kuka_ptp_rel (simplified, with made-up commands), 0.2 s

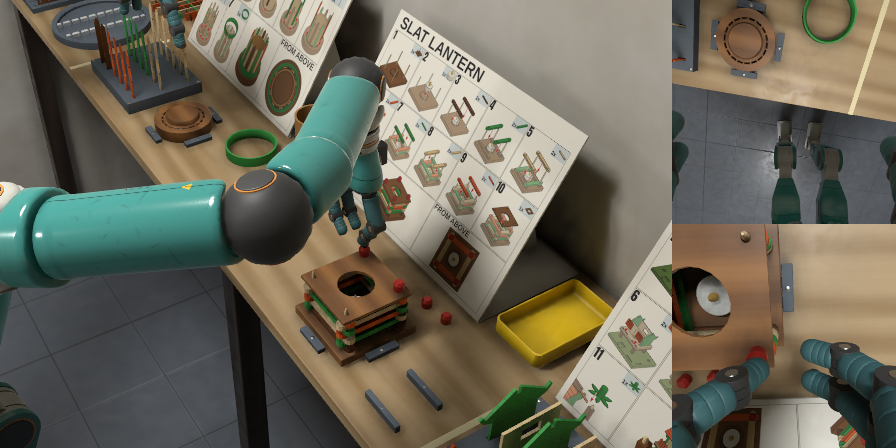R joints 121 82 -89 95 103 -84 -45, 546 -317 106, 1 -1 -100, 12 99 -1, 21, tips 0 -18 144, 12 19 147, -12 19 147. L joints 136 61 -75 91 -67 104 -27, 507 130 263, 0 0 -100, 0 -100 0, 126, tips 0 75 145, 12 -74 147, -12 -74 147. Torso joints 360. Base. Camera -110 -1078 953, 49 60 -64, 77 -63 0

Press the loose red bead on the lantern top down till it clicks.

R: PTP_REL {A1 0.04, A2 0.07, A3 0.02, A4 0.14, A5 -0.02, A6 -0.01, A7 0.08}
R: GRIP(23.5)
L: PTP_REL {A1 0.04, A2 0.06, A3 0.03, A4 0.09, A5 0.03, A6 0.02, A7 0.05}
